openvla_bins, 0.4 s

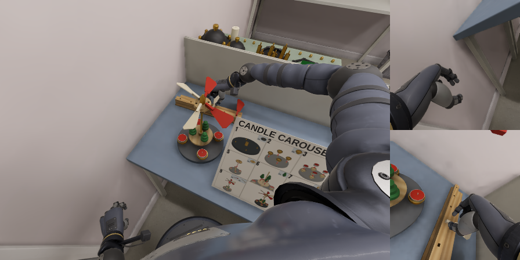R 89 -134 797, -8 58 81, -89 -40 20, 7, tips 15 31 124, 16 63 126, 7 43 74, -10 40 66, -21 39 59. L -281 337 659, -11 36 93, 43 86 -28, 30, tips 15 -24 124, 23 -69 125, 7 -69 125, -10 -40 66, -21 -39 60. Base. Head -21 55. Camera 1420, 0 -57 -82

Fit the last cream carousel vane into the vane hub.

127 139 141 128 128 128 20 128 128 128 128 128 128 128 128 128 128 128 128 128 128 128 128 128 128 128 128 128 80 128 128 128 128 128 128 128 128 128 128 128 128 128 128 128 128 128 128 128 128
